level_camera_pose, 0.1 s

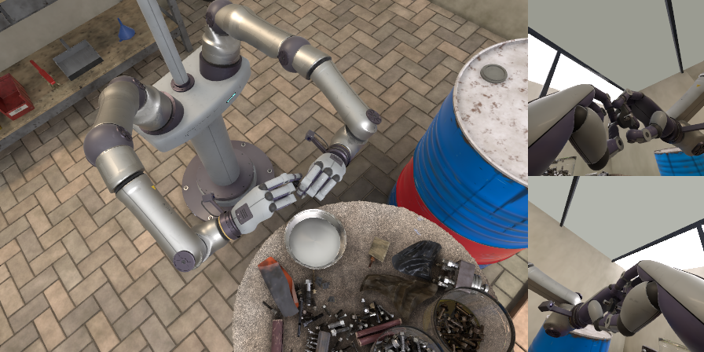R 2 676 323, 82 32 48, 39 -92 -4, 15, tips 16 25 137, 25 77 138, 5 36 98, -11 31 88. L 9 684 290, -65 21 -73, -10 93 36, 0, tips 17 -41 113, 24 -58 114, 5 -32 79, -11 -28 70. Camera 837, -8 89 46, 100 9 0
R500669331582532548539408496015t500500500i500500500m500500500r500500500 L502671322435521427490593536000t500500500i500500500m500500500r500500500

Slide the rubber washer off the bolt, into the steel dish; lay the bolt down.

R500669330582532548539408496014t500501500i499500500 Lt501498498i500506496m500501501
